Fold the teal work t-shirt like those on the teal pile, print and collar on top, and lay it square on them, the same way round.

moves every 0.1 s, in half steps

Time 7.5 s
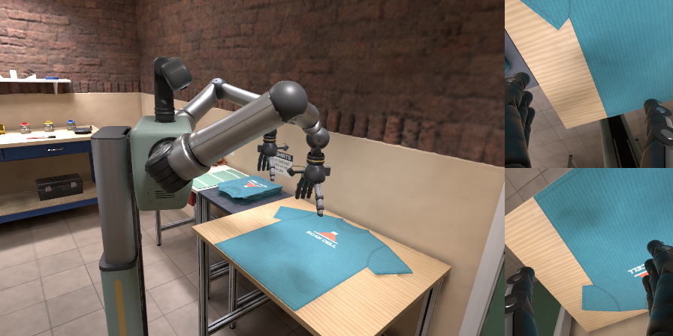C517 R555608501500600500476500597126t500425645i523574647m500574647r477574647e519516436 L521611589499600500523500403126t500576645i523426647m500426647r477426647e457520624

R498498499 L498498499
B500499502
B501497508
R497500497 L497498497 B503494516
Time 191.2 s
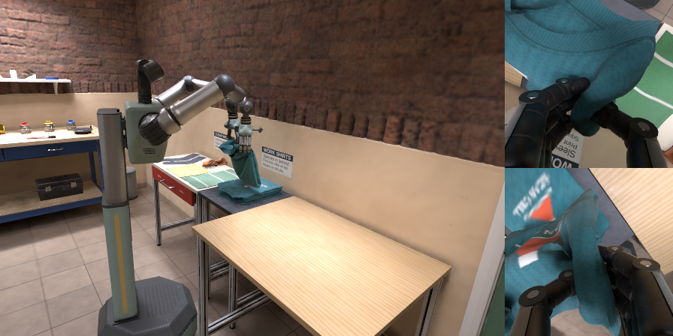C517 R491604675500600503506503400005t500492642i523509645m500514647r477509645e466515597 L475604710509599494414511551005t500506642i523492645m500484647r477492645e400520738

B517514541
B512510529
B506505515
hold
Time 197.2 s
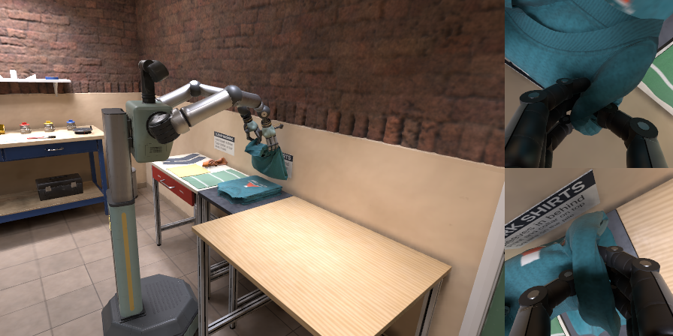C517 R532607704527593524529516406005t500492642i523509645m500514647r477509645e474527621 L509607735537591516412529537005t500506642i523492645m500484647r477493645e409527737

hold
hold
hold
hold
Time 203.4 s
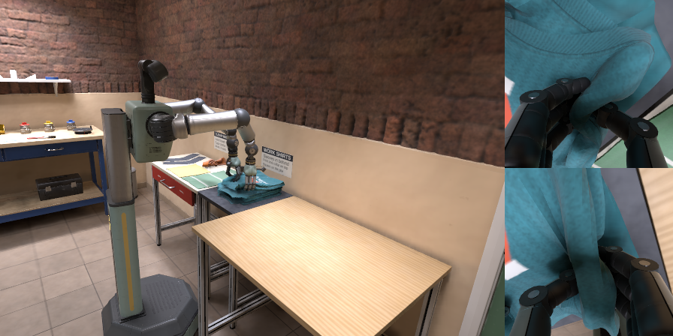C517 R498664678495600501526502403005t500493642i523509645m500515648r477509645e485553615 L475663710506600494406508533005t500507642i523492645m500484647r477493644e413554744

R498504493t500493502i500505501m500498499r500505501 L492506501t500507502i500494501m500502499r500493502
R499504492t500489503i500508501m500502499r500508501 L490506503t500512503i500491502m500499499r500490502
R499504492t500490503m500501499r500506501 L489504501t500511503i500493502m500500499r500492502
R499504492t500486503i500508501m500504499r500507501 L490504503t500513502i500490501m500497499r500489502
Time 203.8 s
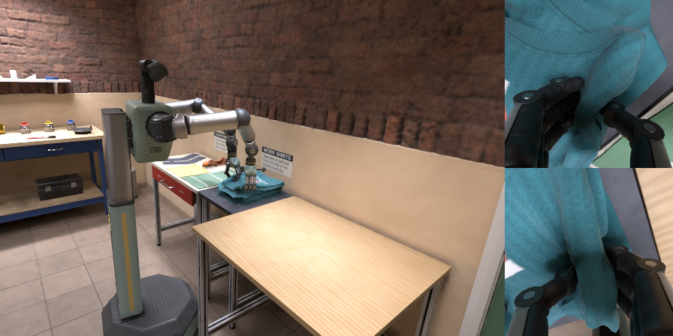C517 R499664677495600501526502403011t500487643i523516646m500516647r477516646e485553614 L474664710506600493406508533017t500516644i523485646m500482647r477487645e412554745

R499504492t500488503i500503501m500502500r500503501 L492504501t500509502i500493501m500500499r500491502
R498504493t500485503i500505500m500505500r500505500 L492504501t500509501i500490501m500497500r500487502
R499504494i500502500m500503501r500502500 L492504501t500504500i500493501
R498504496t500484502i500505500m500506500r500505500 L493504502t500504500i500490501m500495500r500486502
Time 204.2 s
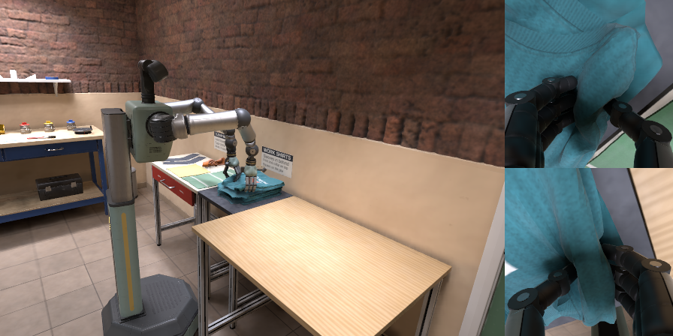C517 R499664676495600501526502403024t500479644i523520647m500520647r477520647e486553612 L473664711506600494406508533030t500525645i523477647m500477647r477479646e411554746

R496504495t500487502i500502500m500503500r500502500 L493502502t500501500m500498500
R498504496t500484502i500505500m500505500r500505500 L493504502t500504500i500491500m500495500r500486502
R498504496t500488502i500503500m500503500r500503500 L493504502t500502500m500497500
R499504494t500485501i500506500m500505500r500506500 L493504502t500505500i500492500m500495500r500486501
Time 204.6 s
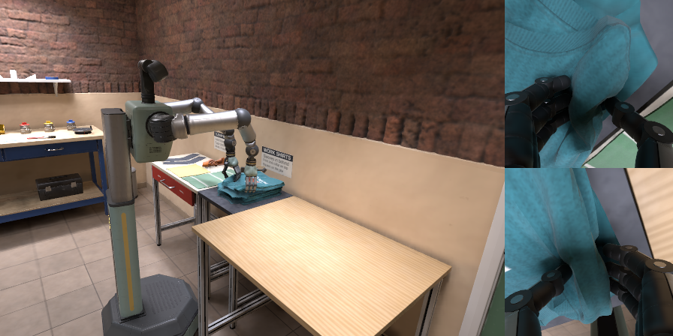C517 R499664674495600501526502403037t500471645i523525647m500525647r477525647e486553611 L471664711506600493406508533039t500528645i523470647m500471647r477472647e410554747

R499504494t500488501i500503500r500504500 L494502501t500503500i500495500m500498500r500489501
R498506496t500485500i500506500m500506500r500506500 L494502501t500506499i500493499m500495499r500487500
R498504496t500489501i500503500m500504500r500503500 L494502501t500503499i500496499m500498499r500490500
R498504496t500487500i500506500m500506500r500506500 L493502502t500506499i500494499m500495499r500489500
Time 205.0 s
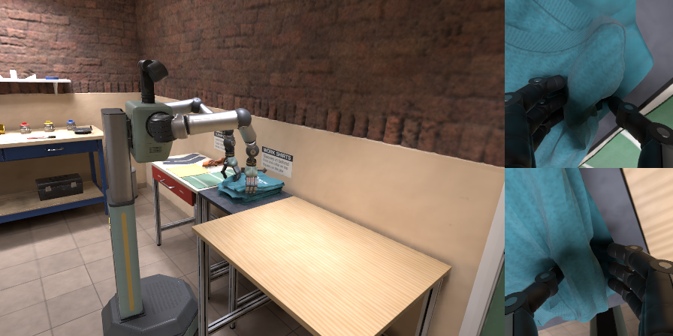C517 R500664673495600501526503403050t500463645i523530647m500530647r477530647e486553610 L470664712506600494406508533048t500532645i523465646m500466646r477463646e409554747

R498504496 L493502502t500504500i500496500r500492500
R496504495t500487500i500506500m500506500r500506500 L493502502t500506500i500494500m500495500r500491500
R498504496 Li500495501m500496501
Rt500492500 Li500497501r500494501
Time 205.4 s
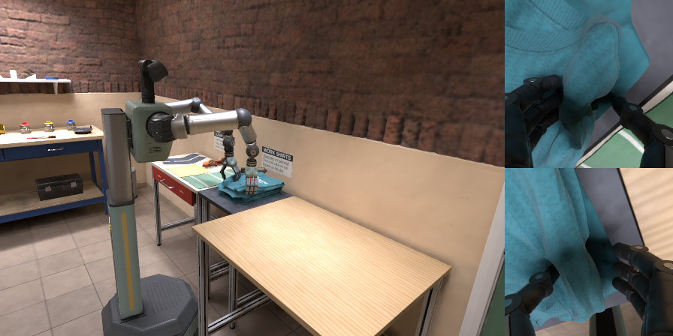C517 R500664672495600501526503403063t500456645i523536647m500536647r477536647e487553609 L469664712506600493406508533059t500537645i523459646m500461646r477458646e409554748

Lr500496501
Rt500496501 Li500500501r500498501
Rt500498501 Li500501500m500501500r500499501
Rt500499501 Li500502500r500499501
Rt500500501 Li500502500m500501500r500500501
R498498499t500501501 L497496500i500502500m500501500
R500488497t500501501 L496486502i500502500r500501500
R502476494t500502500 L495474504i500502500m500502500
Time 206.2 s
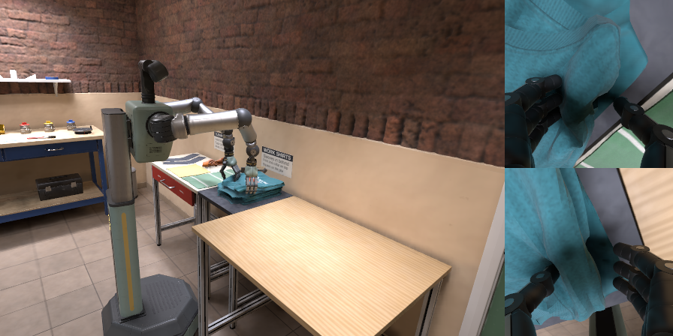C517 R500663672495600501526503403062t500457646i523536647m500537647r477536647e487552608 L469663712506600493406508533060t500538645i523461647m500461646r477459647e408553749

R505460491t500503500 L492462507m500502501r500502500
R505454486t500504500 L489454511r500503500
R506454482t500503500 L486454515m500501500
R510458480 L485456516
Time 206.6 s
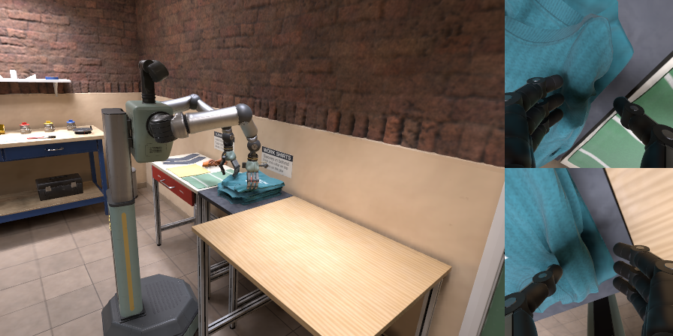C517 R502654670495600501526502403059t500460646i523536647m500537647r477536647e487546605 L467654715506600493406508533058t500538645i523463647m500463647r477462647e404548751

R516460477t500502499 L482460519
R517464475 L480464522e479476511
R519464472 L478466526e475476513
R518470473 L479470524
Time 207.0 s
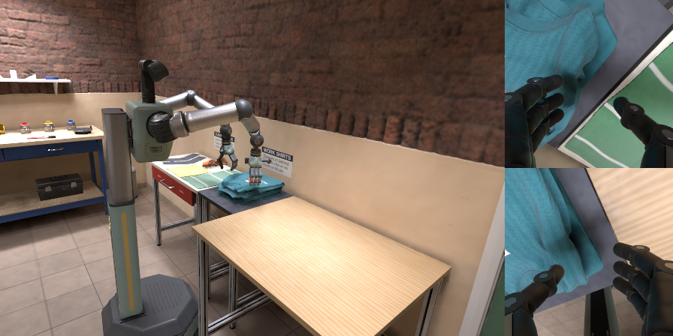C517 R506646664495600501526502403057t500462645i523536647m500537647r477536647e487541599 L463646720506600493406507533057t500538645i523463647m500464647r477462647e398543755

R512478479 L482478519
R507488485 L489486511
R503494492 L495494504
hold
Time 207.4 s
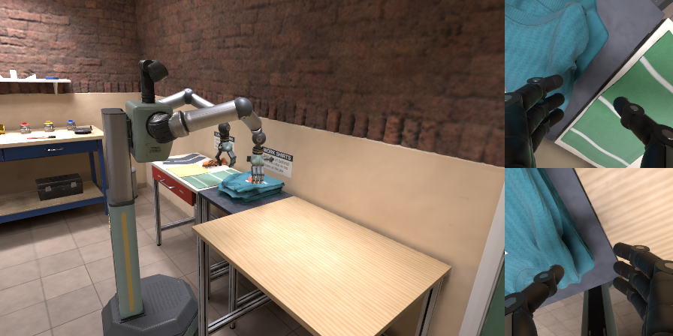C517 R508643661495600501526502403057t500462645i523536647m500537647r477536647e487539596 L461643723505600493406507533057t500538645i523463647m500464647r477462647e395541757

hold
hold
R487502500 L496502495500506500500
R479504501 L495504491500514500500
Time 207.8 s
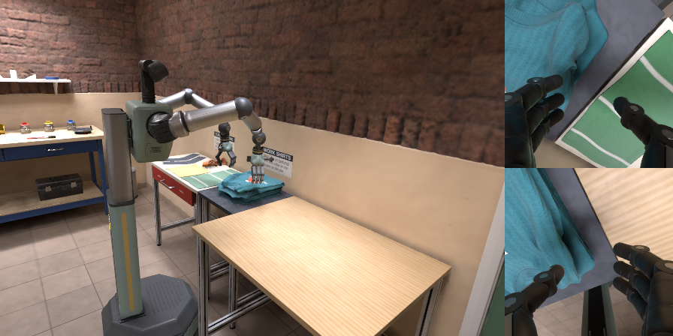C517 R507643661495600501526502403057t500462645i523536647m500537647r477536647e487539596 L461643723505600493407507535057t500538645i523463647m500464647r477462647e395541756

R470510502 L494510485500520500500
R466514504 L493514482500526500500
R468518503 L493520482500530500500
R472522501 L494522485500532500500
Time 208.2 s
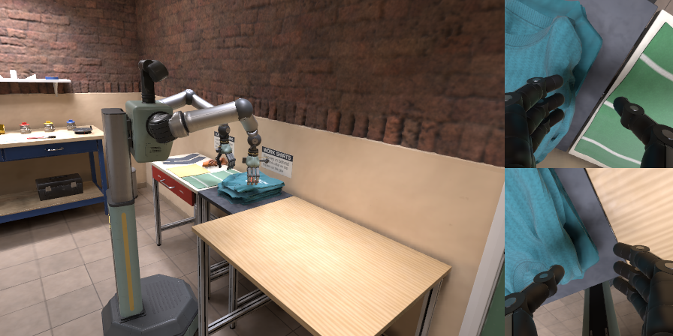C517 R501647662495600501526502403057t500462645i523536647m500537647r477536647e487541596 L460646719504600492415507552057t500538645i523463647m500464647r477462647e397542755

R474524500 L493524489500530500500e516506489
R479526501 L495526491500528500500e516506489
R487530500 L496530492500526500500
R493534499 L498534496500522500500
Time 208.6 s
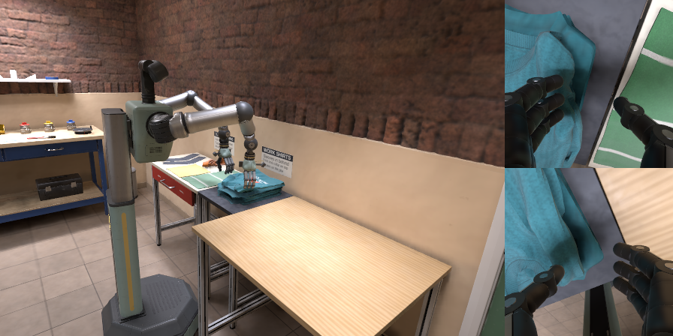C517 R497653663495600501526502403057t500462645i523536647m500537647r477536647e488544597 L459653717502600492428507569057t500538645i523463647m500464647r477463647e400544754

R496538499 L498538499500512500500
R498540499 L498540499
R498532499 L497532500
R498522499 L496524499501500498500
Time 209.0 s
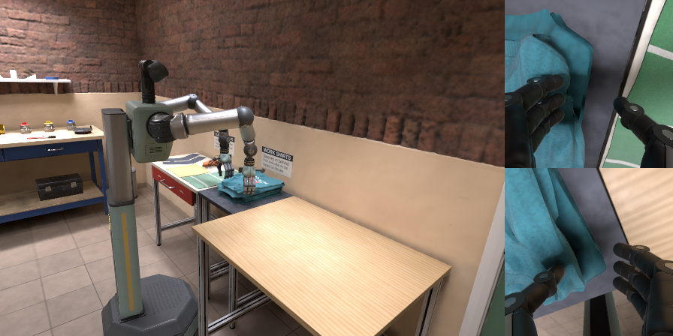C517 R497661663495600500526502403057t500462645i523536647m500537647r477536647e489550599 L459661718501600491432507573057t500538645i523463647m500464647r477463647e402549753

R497510498 L498510499
R497502498
hold
hold
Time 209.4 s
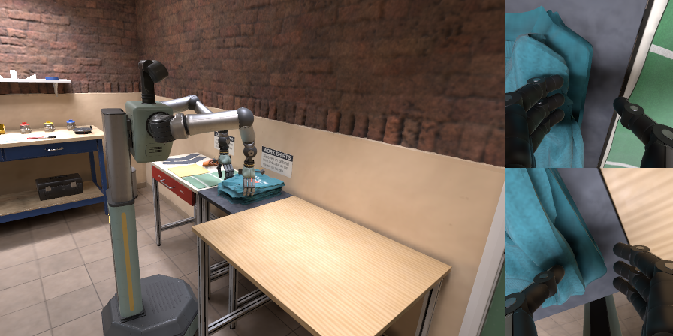C517 R497663663495600501526502403057t500462645i523536647m500537647r477536647e489551599 L459663718502600492432507573057t500538645i523463647m500464647r477463647e402550753

Rt500499501 L498500499r500501499
hold
R500500500 L498500499
hold
L498500499
Lr500499500
Lr500499501
hold
Rt500500499
L498500499
R498500499
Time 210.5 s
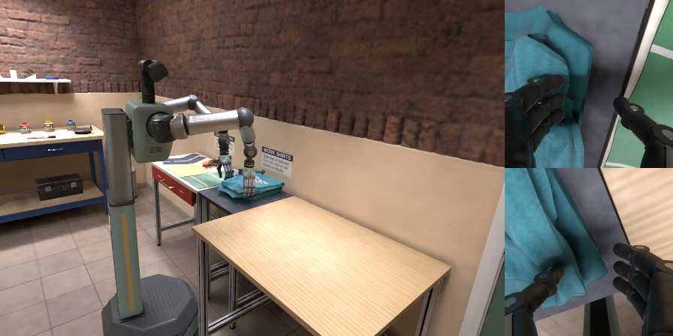C517 R497663663495600501526502403057t500462645i523536647m500537647r477536647e489551599 L459663718502600492432507573057t500538645i523463647m500464647r477463647e402550753

L498502499
R498502499
hold
hold
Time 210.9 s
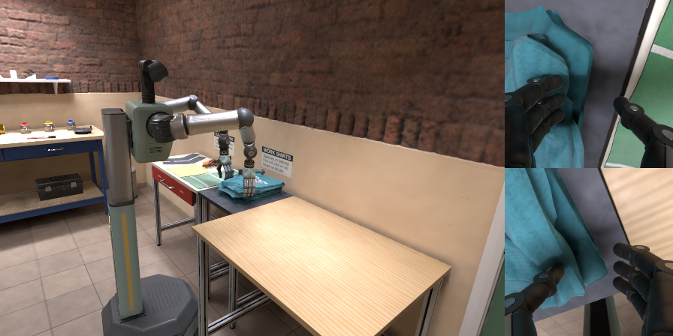C517 R497663663495600501526502403058t500462644i523536647m500537647r477536647e489551599 L459663718502600492432507573057t500538645i523463647m500464647r477463647e402550753

R501500496 L496500502
R502502491 L492502504
R501502488t500499501 L492502504
R503500487 L492500504
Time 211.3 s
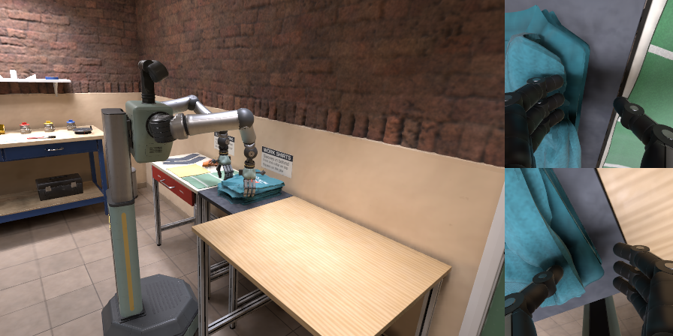C517 R497663662495600501526502403059t500460645i523536647m500537647r477536647e489551598 L458664718502600492432507573057t500538645i523463647m500464647r477463647e401550754

R503500487 L492500504
R503502487t500501500 L491500505r500501500
R503502487t500502500 L491502505
R503500487t500503500 L492502504
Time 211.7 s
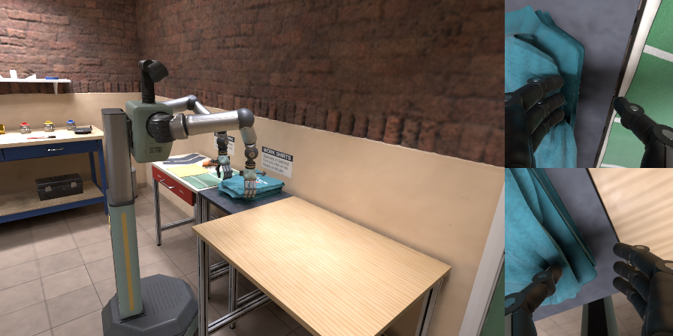C517 R498664659495600501526502403060t500459645i523536647m500537647r477536647e489551596 L457664720502600492432507573057t500538645i523463647m500464647r477463647e400551755

R503500487 L490502503r500501499
R501502488t500503500 L490500503
R501502488t500503500 L491500505
R501500488t500503500 L491500505
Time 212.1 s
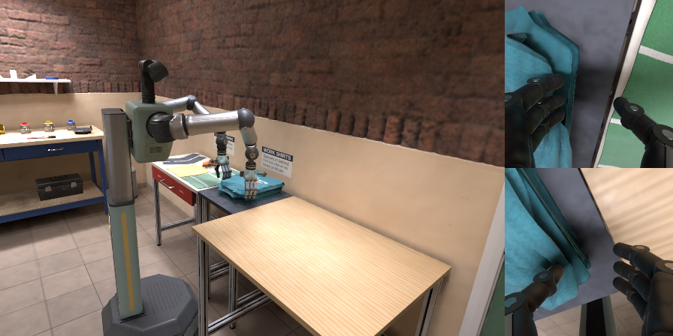C517 R499664657495600501526502403058t500461645i523536647m500537647r477536647e490551594 L455665721502600492432507573057t500538645i523463647m500464647r477463646e399551756

R504500488 L492502504
R503500490 L492502504
R501500493t500503499 Lr500500501
hold
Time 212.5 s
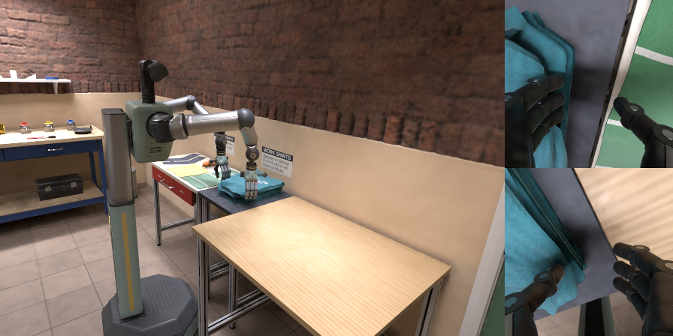C517 R500664655495600501526502403057t500462645i523536647m500537647r477536647e490551593 L454665722502600492432507573057t500538645i523463647m500464647r477463647e397551757

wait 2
Rt500501500
hold
L497496500
L493488502
L489478507
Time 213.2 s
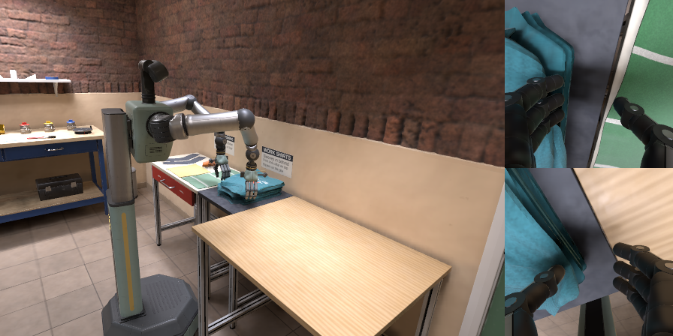C517 R500664655495600501526502403057t500462645i523536647m500537647r477536647e490551593 L453663722502600492432507573057t500538645i523463647m500464647r477463647e397550757

Rt500501500 L484468511
Rt500501500 L479464511
Rt500500501 L477462513
Rt500499500 L473464512
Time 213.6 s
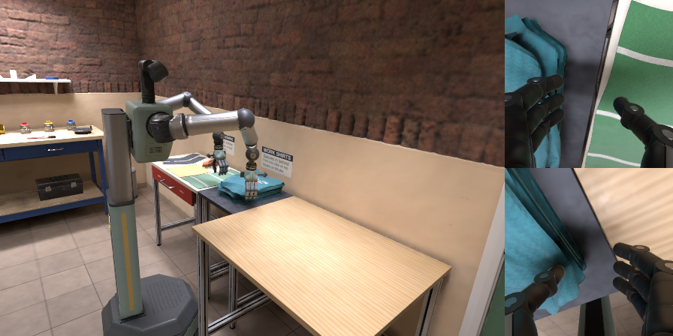C517 R500664655495600501526502403057t500462645i523536647m500537647r477536647e490551593 L449656725502600492432507573057t500538645i523463647m500464647r477463647e391546760

L471466511
L473470509e475480509
L477478507
L483486502
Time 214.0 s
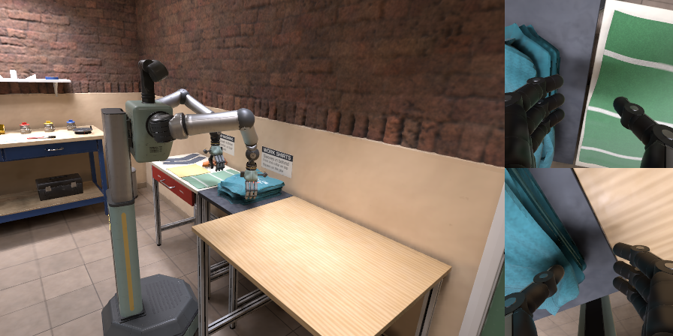C517 R500664655495600501526502403058t500461645i523536647m500537647r477536647e490551593 L444650727502600492432507573057t500538645i523463647m500464647r477463647e384542763

L490494500
hold
L498498499
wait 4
L498496499
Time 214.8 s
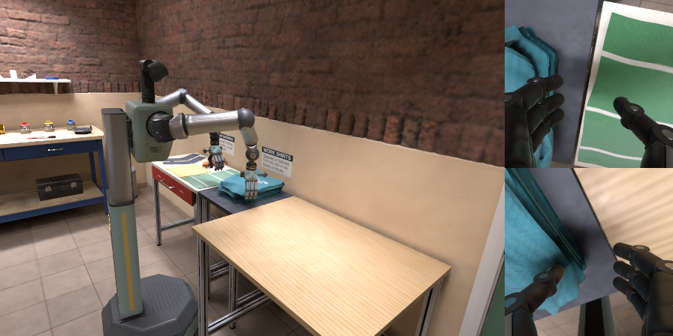C517 R500664655495600501526502403058t500461645i523536647m500537647r477536647e490551593 L443650727502600492432507573057t500538645i523463647m500464647r477463647e383542763

hold
Rt500500501
hold
Lt500501500i500499500m500499500r500499500
R500490497 L493494499t500502500m500497500r500498500
R500478497 L487490500t500501500m500499500r500499500
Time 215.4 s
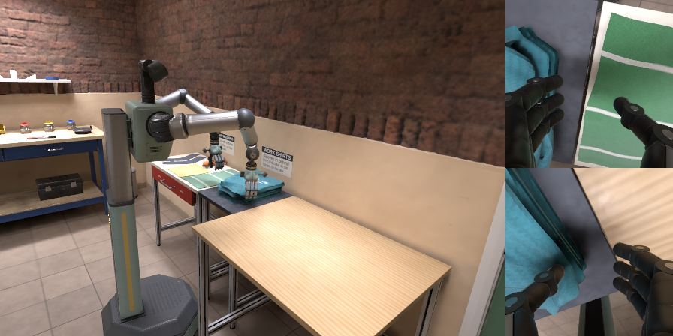C517 R500664655495600501526502403058t500461646i523536647m500537647r477536647e490550593 L443649728502600492432507573059t500539645i523462647m500463647r477463647e383542763

R499464494 L480482500t500504500i500496500m500496500r500496500
R499452492i500501500m500501500r500501500 L474474500t500501500i500499500m500499500r500499500
R501448486t500496499i500505500m500504500r500505500 L469472501t500504500i500496500m500496500r500496500
R502448481t500499499i500501500m500501500r500501500 L465470503t500501500i500499500m500499500r500499500
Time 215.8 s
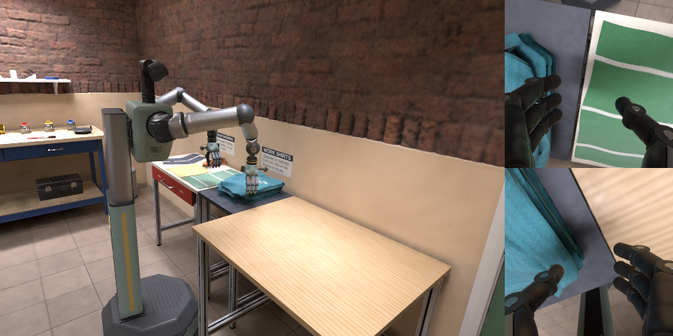C517 R500654654495600501526502403059t500461646i523537647m500538647r477537647e489545589 L438645728502600492432507573063t500541645i523460647m500460647r477460647e377539765

R501450476t500496500i500504500m500503500r500504500 L465472503t500504500i500496500m500496500r500496500
R501452473t500499500i500501500m500501500r500501500 L466472501t500501500i500499500m500499500r500499500
R500458467t500496500i500504500m500504500r500504500 L466476501t500504500i500496500m500496500r500496500
R498460463t500499500i500501500m500501500r500501500 L469476501t500501500i500499500m500499500r500499500e472490504
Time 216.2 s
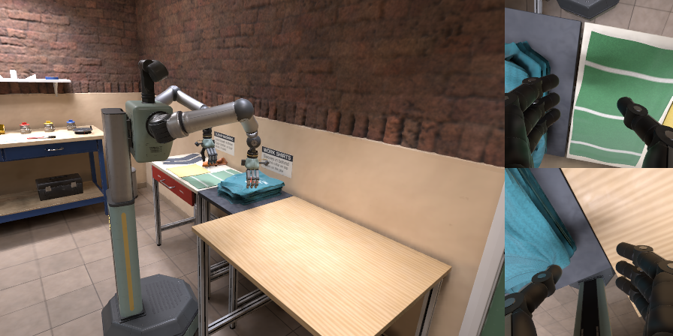C517 R501644648495600501526502403064t500458645i523540647m500540647r477540647e488539581 L430639729502600492432507573068t500543645i523457647m500458647r477458647e369538767

R498464460t500496500i500504500m500504500r500504500 L469478501t500505500i500496500m500496500r500496500e473488502
R497466458t500499500i500501500m500501500r500501500 L469478501t500501500i500499500m500499500r500499500
R497468455t500496500i500504500m500504500r500504500 L469480501t500504500i500497500m500496500r500496500
R498470453t500499500i500501500m500501500r500501500 L472482501t500501500i500499500m500499500r500499500
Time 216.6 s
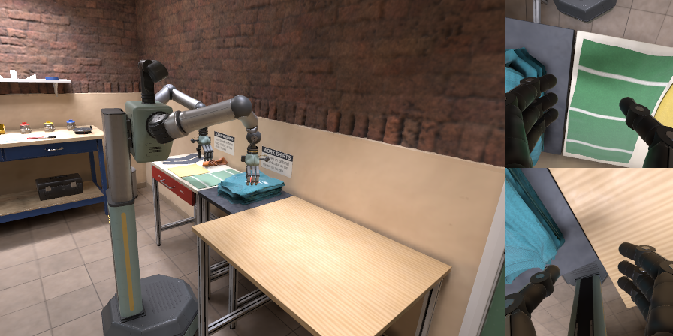C517 R501637639496600501526502403069t500456645i523543647m500543647r477543647e486535572 L424635730502600492432507573073t500546645i523455647m500455647r477455647e361536768

R497476452500500503500t500495500i500504500m500504500r500504500 L472484501t500505500i500496500m500496500r500496500
R495478451t500499500i500501500m500501500r500501500 L473484499t500501500i500499500m500499500r500499500
R496480449t500495500i500504500m500504500r500504500e486490456 L474484500t500504500i500496500m500496500r500496500
R496482449t500499500i500501500m500501500r500501500e485490458 L474486500t500501500i500499500m500499500r500499500
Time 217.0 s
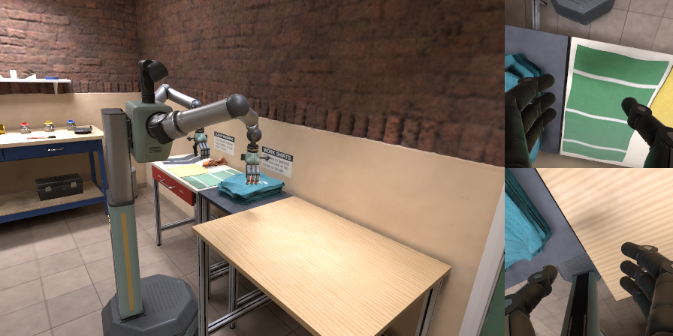C517 R501632628494600501526503403074t500453645i523545647m500545647r477545647e483533561 L418631730502600492432507573079t500549645i523453647m500453647r477453647e355536769

R498484448t500495500i500504500m500505500r500504500 L474488500t500504500i500496500m500496500r500496500
R496486449t500499500i500501500m500501500r500501500 L474490500t500501500i500499500m500499500r500500499
R496490456t500496500i500504500m500504500r500504500 L480492500t500504500i500496500m500496500r500496500
R497494468t500493500i500507500m500507500r500507500 L486492499t500507500i500494500m500494500r500494500
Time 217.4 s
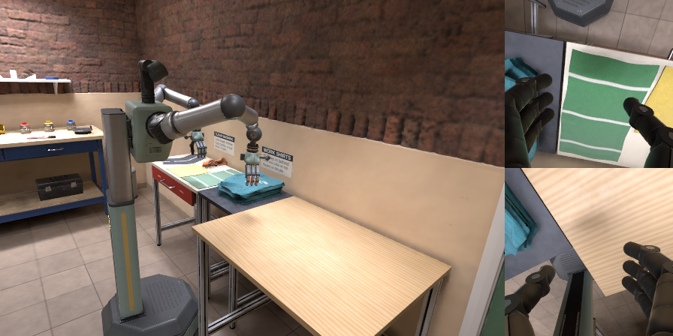C517 R500629617495600501526502403080t500450645i523548647m500548647r477548647e480533551 L413629730502600492432507573084t500551645i523450647m500450647r477450647e349537769

R498496480t500490500i500510500m500510500r500510500 L490496500t500510500i500491500m500491500r500490500
Rt500488500i500511500m500511500r500511500 Lt500512500i500489500m500489500r500489500
Rt500488500i500511500m500511500r500511500 Lt500511501i500489500m500489500r500489500
Rt500488499i500512499m500511499r500511499 Lt500510501i500489500m500489500r500489500
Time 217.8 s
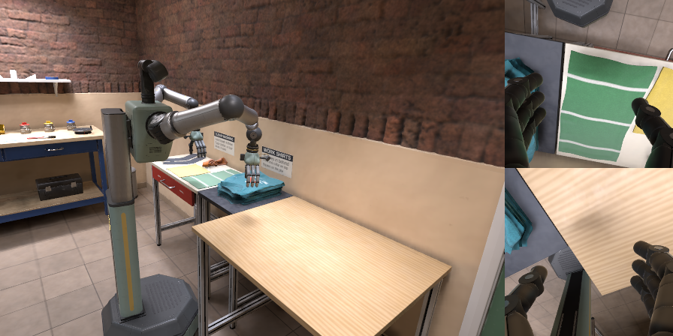C517 R500629615494600501526502403104t500439646i523560647m500561647r477561647e479533549 L412629730502600492432507573107t500563645i523438647m500438647r477438647e348537769

Rt500487500i500511500m500510500r500511500 L498498499t500510500i500489499m500491500r500491500
Ri500510500m500508500r500510500 Lt500510500i500492500m500492500r500492500
Ri500506500m500507500 Lt500507499
Rt500496500
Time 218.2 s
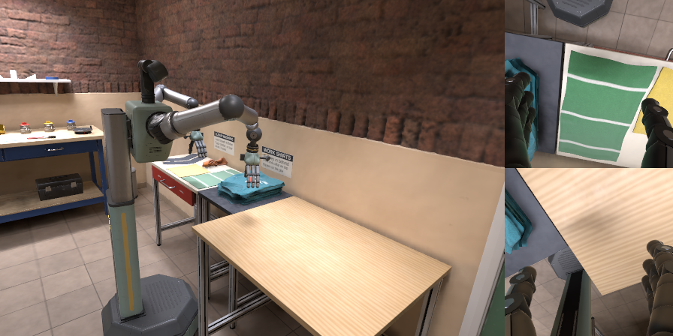C517 R500629615494600501526502403126t500426646i523574647m500572647r477574647e479533549 L412629730502600492432507573126t500574645i523426647m500427647r477426647e348537769

hold
hold
hold
Rt500501500 Lt500501500
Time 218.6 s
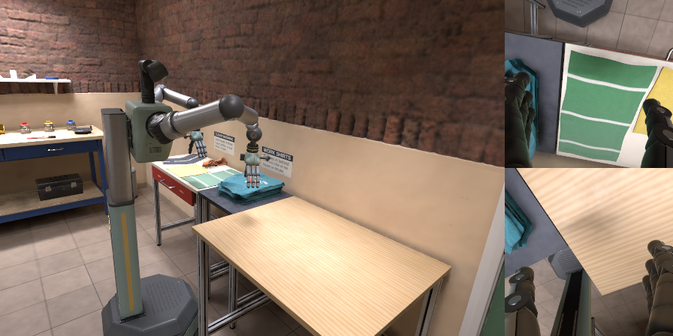C517 R500629615494600501526502403126t500424645i523574647m500575647r477574647e479533549 L412629730502600492432507573126t500575645i523426647m500426647r477426647e348537769

hold
hold
hold
hold
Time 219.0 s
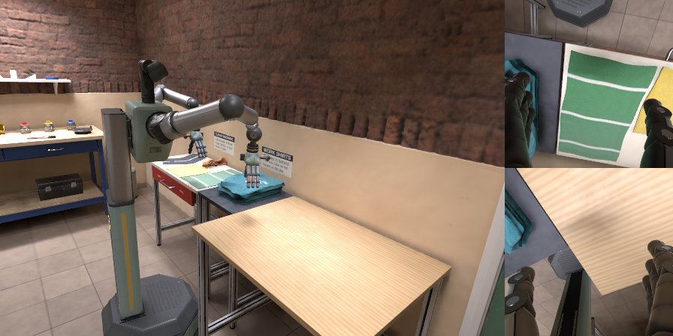C517 R500629615494600501526502403126t500425645i523574647m500575647r477574647e479533549 L412629730502600492432507573126t500576645i523426647m500426647r477426647e348537769

hold
hold
hold
hold
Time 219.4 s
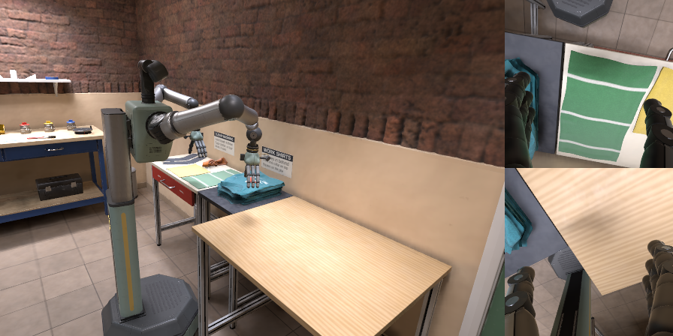C517 R500629615494600501526502403126t500425645i523574647m500575647r477574647e479533549 L412629730502600492432507573126t500576645i523426647m500426647r477426647e348537769

done
